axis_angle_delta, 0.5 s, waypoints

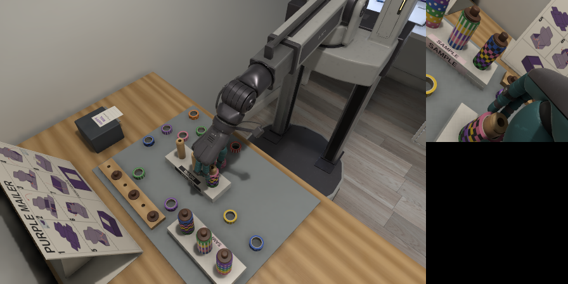R 718 -6 101, 0 0 -100, 99 -14 0, 32, tips 15 23 122, 24 71 123, 6 70 123, -8 29 64, -17 31 56. Base. Camera 1087 303 805, -49 -41 -77, -62 78 -1

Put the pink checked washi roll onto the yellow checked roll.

position: 0.0 -0.4 2.4; rotation: -0.28 0.18 -0.94 0.2; gripper: 3.9; thumb: 0.0 -0.4 0.0; index: 0.0 0.4 0.0; middle: 0.0 0.4 0.0; ring: -0.1 0.0 0.0; little: 0.1 0.0 0.1
base: 0.0 0.0 0.0
